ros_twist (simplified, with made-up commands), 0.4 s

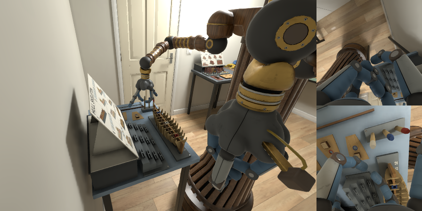R 505 -398 121, 6 6 -100, -50 86 2, 17, tips 0 -18 163, 146 0 158, 0 18 163, -146 0 158. L 581 411 357, -1 0 -100, 94 35 -1, 6, tips 0 18 168, -25 0 113, -1 -7 177, 15 0 151. Base. Camera 812 544 645, -36 -80 -49, -92 39 4

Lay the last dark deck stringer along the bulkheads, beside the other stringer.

right_twist: {linear: {x: 0.045, y: -0.175, z: -0.077}, angular: {x: -0.04, y: 0.02, z: -0.72}}
right_gripper: {position: 0.017}
right_thumb: {thumb_x: 0.000, thumb_y: 0.000, thumb_z: 0.000}
right_index: {index_x: 0.000, index_y: 0.000, index_z: 0.000}
right_middle: {middle_x: 0.000, middle_y: 0.000, middle_z: 0.000}
right_ring: {ring_x: 0.000, ring_y: 0.000, ring_z: 0.000}
left_twist: {linear: {x: 0.000, y: 0.000, z: 0.000}, angular: {x: 0.00, y: 0.00, z: 0.00}}
left_gripper: {position: 0.004}
left_thumb: {thumb_x: 0.000, thumb_y: -0.004, thumb_z: -0.008}
left_index: {index_x: 0.000, index_y: 0.000, index_z: 0.000}
left_middle: {middle_x: 0.000, middle_y: 0.000, middle_z: 0.000}
left_ring: {ring_x: 0.000, ring_y: 0.000, ring_z: 0.000}
cmd_vel: {linear: {x: 0.000, y: 0.000}, angular: {z: 0.000}}
